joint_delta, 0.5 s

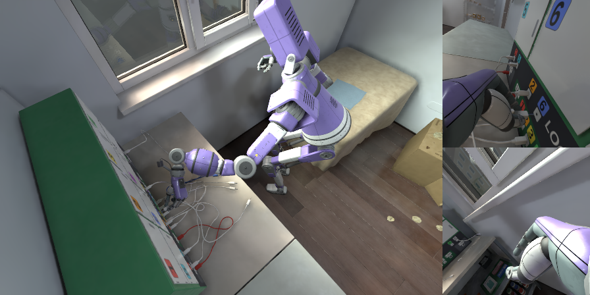R joints -9 16 62 136 111 -74 21, 278 -282 127, 22 91 -36, 97 -24 0, 13, tips 15 27 124, 15 66 125, 6 44 74, -10 41 66. L joints 73 56 -20 71 -3 -103 145, 497 683 123, 41 64 -65, 85 -53 2, 1, tips 15 -35 125, 16 -57 126, 7 -45 65, -10 -43 57. Torso joints 342. Base. Camera 135 865 1006, 22 -50 -84, -95 -29 -7

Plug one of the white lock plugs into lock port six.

R500500500500500500500499t500500499i500500500m500499500r500500500 L518493496469494517494499t501491497i501510497m500500501r500500500 B500500500
